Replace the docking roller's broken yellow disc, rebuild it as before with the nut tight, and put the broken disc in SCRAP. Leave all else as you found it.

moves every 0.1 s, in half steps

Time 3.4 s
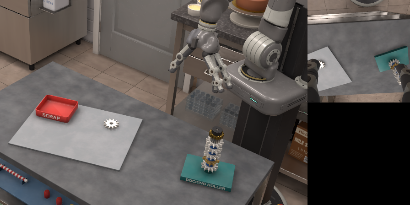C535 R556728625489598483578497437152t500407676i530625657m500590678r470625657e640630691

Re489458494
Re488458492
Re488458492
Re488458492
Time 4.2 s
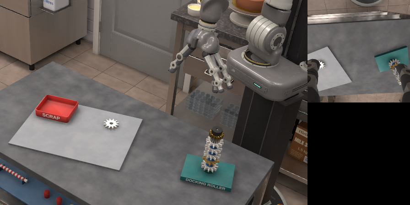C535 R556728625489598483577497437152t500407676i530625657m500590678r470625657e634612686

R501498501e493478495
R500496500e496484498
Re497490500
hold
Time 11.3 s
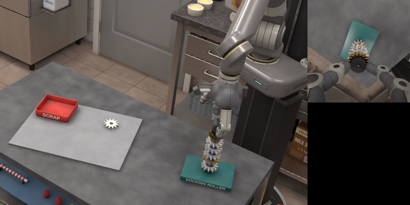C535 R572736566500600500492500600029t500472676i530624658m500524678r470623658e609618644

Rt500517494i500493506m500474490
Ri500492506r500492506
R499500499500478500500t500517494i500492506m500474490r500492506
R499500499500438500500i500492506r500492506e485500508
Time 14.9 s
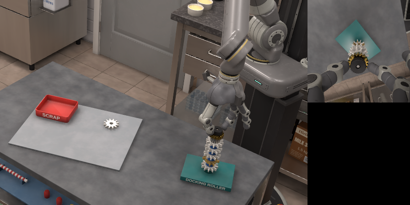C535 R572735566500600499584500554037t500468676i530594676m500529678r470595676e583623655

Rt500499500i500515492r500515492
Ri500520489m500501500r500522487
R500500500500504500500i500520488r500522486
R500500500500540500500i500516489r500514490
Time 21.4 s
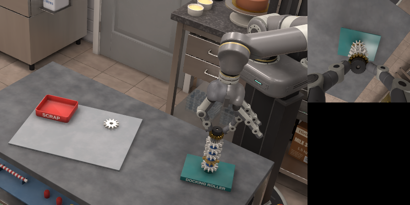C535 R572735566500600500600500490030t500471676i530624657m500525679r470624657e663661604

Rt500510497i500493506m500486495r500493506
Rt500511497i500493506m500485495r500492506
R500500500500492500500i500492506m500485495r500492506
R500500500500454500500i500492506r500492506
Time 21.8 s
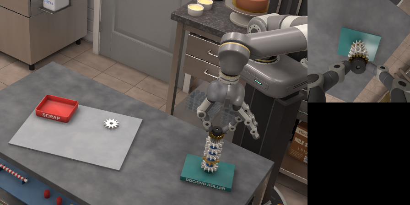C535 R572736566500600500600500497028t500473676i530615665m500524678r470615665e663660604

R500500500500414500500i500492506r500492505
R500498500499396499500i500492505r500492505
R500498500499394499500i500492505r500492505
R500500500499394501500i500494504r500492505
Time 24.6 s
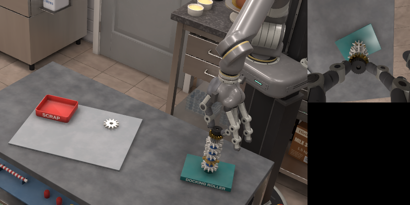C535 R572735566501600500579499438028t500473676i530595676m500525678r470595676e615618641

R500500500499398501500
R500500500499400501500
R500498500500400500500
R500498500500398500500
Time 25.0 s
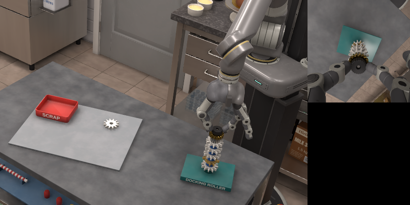C535 R571735566500600500599500511028t500473676i530595676m500524678r470595676e612618643

R500500500500398500500
R500500500500422500500t500505499m500492498
R500500500500464500500t500501500m500500501
Rt500498500m500501500
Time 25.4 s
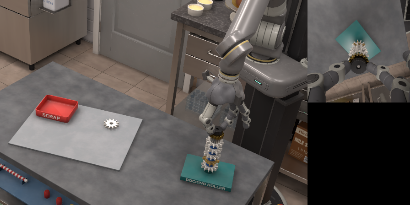C535 R571735566500600500584500554030t500472676i530595676m500526679r470595676e609617644

Rt500497500m500502500
R501500499t500496499m500503499
Rt500496500m500504500
Rt500498500i500507497m500504500r500507497
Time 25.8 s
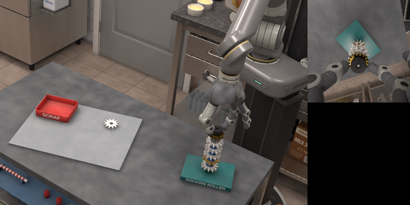C535 R572735566500600500584500554038t500468676i530595676m500529679r470595676e609618644

Ri500518490m500502500r500517491
R499500501500524500500i500520489r500520488
R499500501500564500500i500516489r500519487
R500500500500592500500i500512490r500512491e519500491
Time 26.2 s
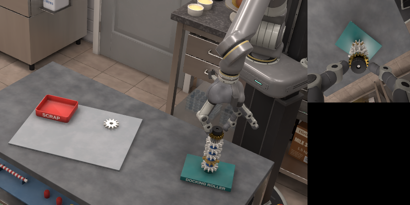C535 R571735566500600500597500524039t500468676i530616664m500530679r470618663e610618644

R501500501500600500500i500509493r500508493
R501500501500602500500r500504496
R499500501500602500500i500503498r500504496
R500500500500600500500
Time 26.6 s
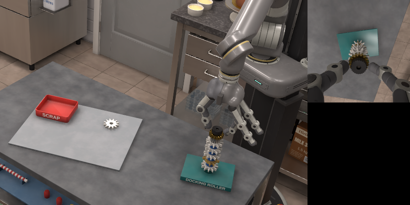C535 R571735566500600500586500449039t500468676i530625657m500530679r470620661e614618642

R501498499500600500500r500505496
R500498500500600500500r500505496e520504490
R499500501500602500500
R500500500499602499500r500501499
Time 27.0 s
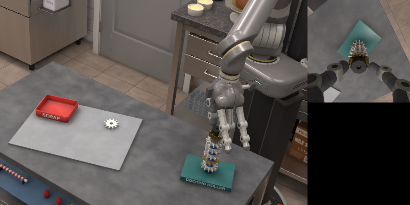C535 R572735566500600500525500403039t500468676i530624657m500530679r470624658e618618640

R500500500500602500500r500501499
R501500501501604499500
R500500500500606500500e523504487
R500500500500606500500
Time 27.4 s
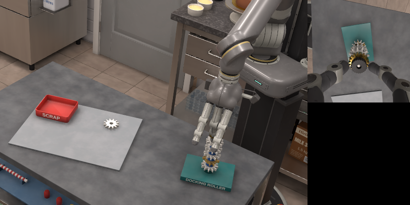C535 R571735566500600500447500415039t500468676i530624657m500530679r470623658e622619638

R501500501500604500500
R500500500500604500500
R500500500499606499500e529508485
R500500500500606500500
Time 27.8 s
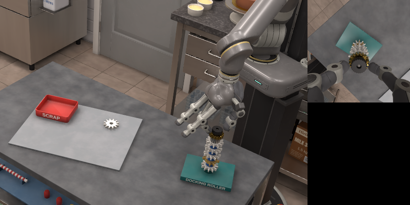C535 R571735566500600500402500480039t500468676i530624657m500530679r470623658e627621634

R500500500500606500500
R500500500500606500500
R500502500500606500500
R500500500500606500500e540522475
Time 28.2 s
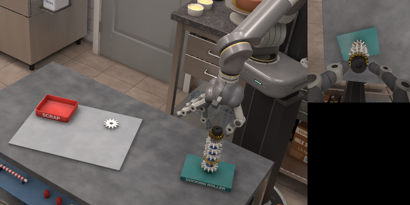C535 R571735566500600500419500558039t500468676i530624657m500530679r470623658e634623630

R500500500500606500500
R500500500500604500500
R500500500500604500500
R500500500500606500500
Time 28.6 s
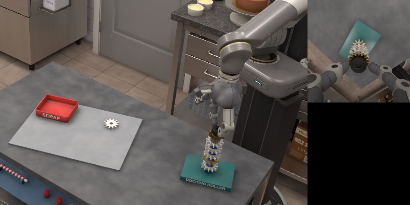C535 R571735566500600499487501599039t500468676i530624657m500530679r470623658e643629624

R500502500500606500500e547546460
R499502501501604499500
R500500500501604499500
R500500500500606500500
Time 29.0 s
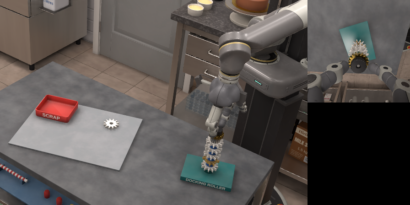C535 R572735566500600500563500578039t500468676i530624657m500530679r470623658e653640615

R500500500500606500500
R500502500500604500500
R499502501501604499500
R499502501501598499500
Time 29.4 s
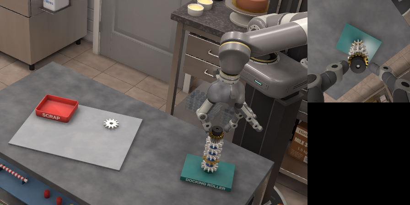C535 R572735566500600500600500508039t500468676i530624657m500530679r470623658e661655607

R499500501500560500500
hold
hold
R499500501500500500500
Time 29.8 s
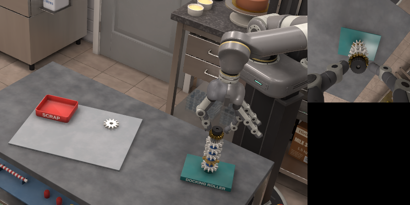C535 R571735566500600500600500490039t500468676i530624657m500530679r470623658e663660604

hold
hold
Rt500504500m500495499
Rt500505500m500494499
Rt500505500m500494500
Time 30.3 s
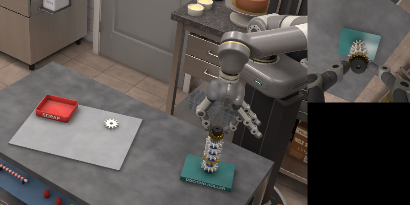C535 R571735566500600500599500490033t500471676i530624657m500527678r470623658e663660604

Rt500505500m500495500
Rt500501499m500498499
Rt500505498i500498501m500493497r500499500
Rt500508497i500494505m500487495r500495504
Rt500509497i500493506m500486495r500492506
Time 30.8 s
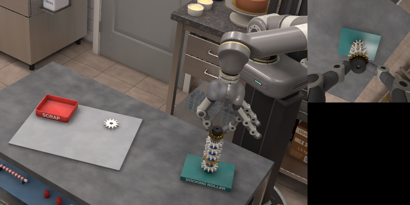C535 R571735566500600500600500490028t500473675i530622660m500524677r470619662e663660604

R500500500500492500500i500492506r500493505
R500500500500454500500i500492506r500496503
R500498500500414500500t500509498i500492506r500499501
R499498501500396500500i500492505
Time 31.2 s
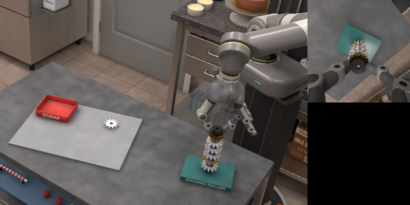C535 R571735566500600500597500524028t500473675i530612667m500524677r470608670e661654607

R500498500500394500500i500492505r500501499
R500498500500394500500i500493504
R501498501500394500500i500492504
R501498501500394500500r500497502
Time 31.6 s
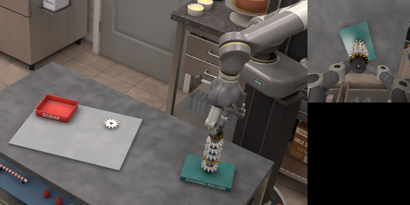C535 R571735566500600500549500587028t500473676i530603673m500524677r470608670e653640616

R501500501500394500500t500509497i500494503r500495503
R501500501500394500500i500495502m500487496
R501498501500394500500
R501498501500394500500i500497501r500498501
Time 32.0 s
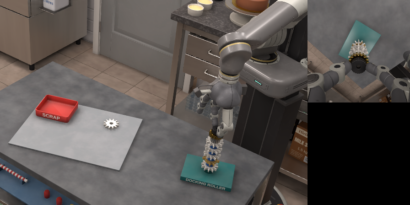C535 R571735566500600500469500595028t500473676i530596676m500524677r470604673e643629624

R501500501500396500500
R501500501500396500500r500498501
R501498501500394500500
R501498501500394500500m500486496r500498501
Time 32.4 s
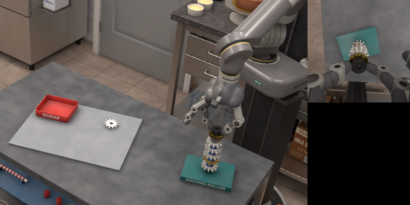C535 R571735566500600500410500543028t500474675i530595676m500524677r470602674e633623631

R501500501500394500500
R501498501500394500500
R501498501500394500500r500498501e477490513
R501500501500394500500
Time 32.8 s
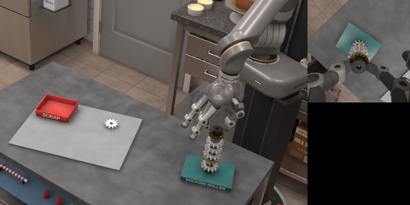C535 R571735566500600499407500463028t500474675i530595676m500525678r470600674e626620635

R501500501500394500500
R500498503500396500500
R499498501500394500500
R500500500500394500500
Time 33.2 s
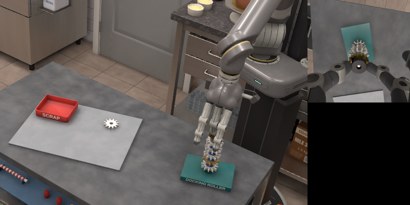C535 R571735566500600499463500407028t500474675i530594676m500525678r470599675e621619638

R500498500500394500500
R500498500500396500500e488498508
R500500500500398500500
R501500501500400500500
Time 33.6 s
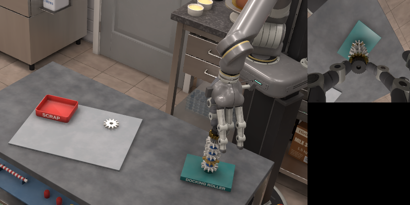C535 R572735566500600500541499409027t500474675i530594676m500524678r470599675e617618640

R500498500500400500500
R500498500500398500500
R500500500499398501500
R500500500499400501500
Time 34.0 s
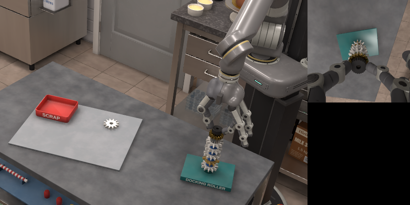C535 R571735566500600499593500464027t500474675i530594676m500524678r470599675e613618642

R501498501500400500500
R500498500500400500500e493500504
R500500500500398500500
R501498501500422500500t500504499m500493498
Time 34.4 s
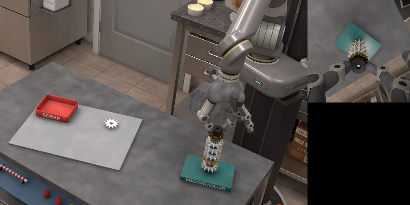C535 R571735566500600500592500540027t500473675i530594676m500524678r470599675e611618643

R500500500500464500500t500501500m500500501
Rt500499500m500502500
Rt500497500m500503500
Rt500496499m500503499
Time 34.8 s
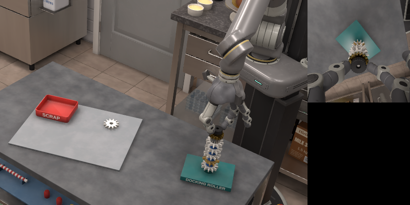C535 R571735566500600500584500554032t500471676i530594676m500526678r470599675e610617644

R500500500500500500500t500497500
Ri500507497m500502500r500506497
Ri500516491m500502500r500515491
R500500500500524500500i500517491r500519487
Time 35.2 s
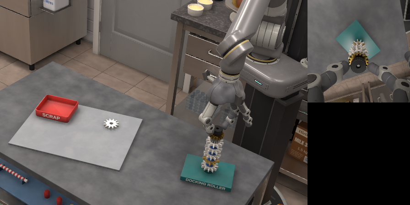C535 R572735566500600500584500554037t500469676i530601673m500529678r470606671e610617644

R500500500500564500500t500499500i500516490r500515489
R501500501500592500500i500514490r500509492
R500500503500602500500i500511491r500507494
R500498500500602500500
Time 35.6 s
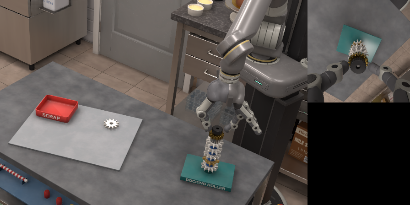C535 R572735566500600499600500495038t500468676i530620661m500530678r470621660e612617643

R500500500500600500500i500504497e518502490
R500500500500600500500i500502498r500501499
R500500500500600500500
R500498500500602500500
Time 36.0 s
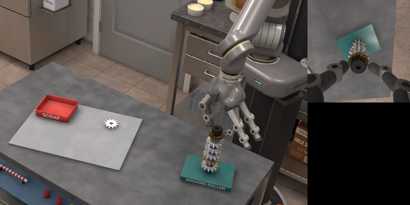C535 R572735566500600500568500427039t500468676i530624657m500530678r470624657e616618641

R500500500500602500500
R500500500499600499500e520502490
R500500500499600499500
R501500501500600500500
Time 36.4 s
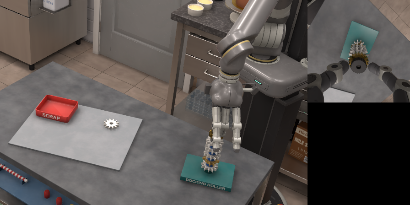C535 R572735566500600499496499400039t500468676i530624657m500530678r470624657e620618639

R499500501500602500500
R500500500500604500500
R500500500500606500500
R500500500499606499500e526508484
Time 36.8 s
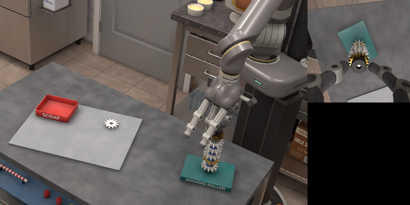C535 R571735566500600500426500433039t500468676i530624657m500530678r470624657e623619637

R500500500499606499500
R501500501500606500500
R499500501501606499500
R500500500500604500500
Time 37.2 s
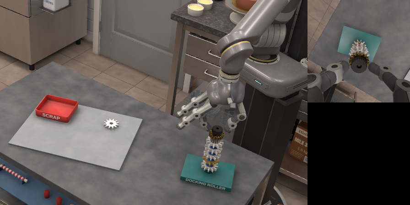C535 R571735566500600500400500509039t500468676i530624657m500530678r470624657e629621633

R500500500500604500500e537516478
R501500501500606500500
R500500500500606500500
R500500500500606500500
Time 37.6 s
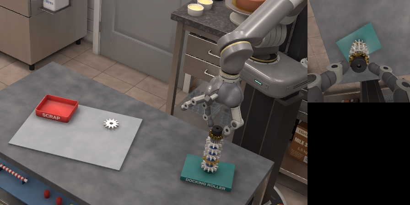C535 R571735566500600499438500579039t500468676i530624657m500530678r470624657e638625628

R500500500500604500500e544532466
R500502500500604500500
R501502499500606500500
R500500500501606499500
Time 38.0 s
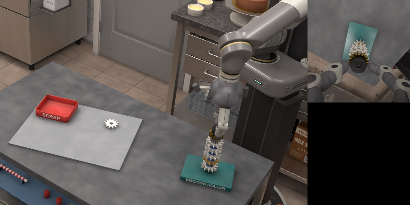C535 R572735566500600499515501599039t500468676i530624657m500530678r470624657e648633621

R499500501501604499500
R497500500500604500500
R500502500500606500500
R500502500500606500500
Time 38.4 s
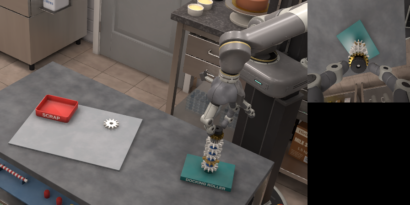C535 R571735566500600500583500556039t500468676i530624657m500530678r470624657e657645612

R500500500500604500500
R499500501500600500500
R499500501500564500500
R500502500500522497500
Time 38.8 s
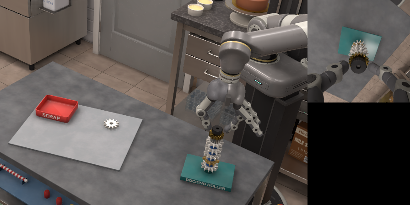C535 R572735566499600500600501491039t500468676i530624657m500530678r470624657e663658605

hold
R499500501500498500500
Rt500503500m500497500
Rt500505500m500496500
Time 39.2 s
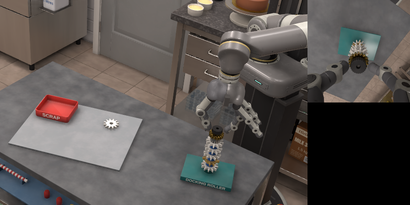C535 R572735566500600500600500490038t500468676i530624657m500529678r470624657e662658605

Rm500496500
Rt500504500m500496500
Rt500499500m500496500
Rt500500501m500500501
Rt500504499i500499502m500495499r500499501
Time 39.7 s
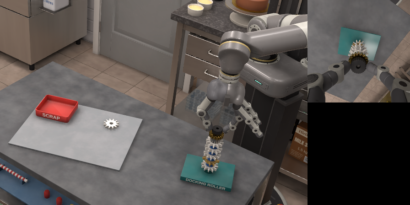C535 R572735566500600500600500491031t500471676i530624657m500525678r470624657e662658605

Rt500508498i500495504m500490497r500493506
R500500500500496500500t500510497i500493506m500486495
R500500500500460500500i500492506r500492506
R499500501500418500500t500511497i500492506m500486495r500492506
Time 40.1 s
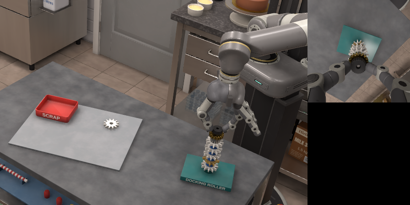C535 R572735566500600500599500512027t500473676i530617663m500524678r470616664e661656606

R500498503500398500500i500492506r500492506
R501498501500392500500t500510497i500492505r500492505
R500500500500394500500i500492505r500492505
R500498500500394500500i500492505r500492505
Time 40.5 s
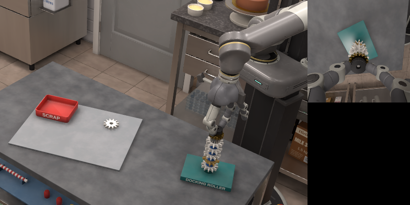C535 R571735566500600500559500581027t500473676i530607670m500524678r470606670e654642614

R501498501500394500500i500492505r500492505
R501500501500394500500i500492504r500492504
R501498501499394501500i500492504
R501498501500394500500
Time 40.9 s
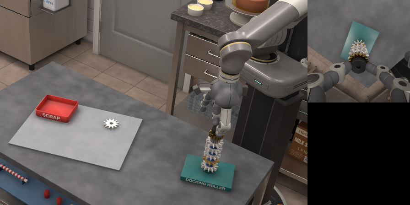C535 R571735566500600500481500598027t500473676i530597675m500524678r470597675e645630623

R501500501500394500500i500496502r500497501
R500500500500394500500
R501498501500396500500
R501498501500396500500
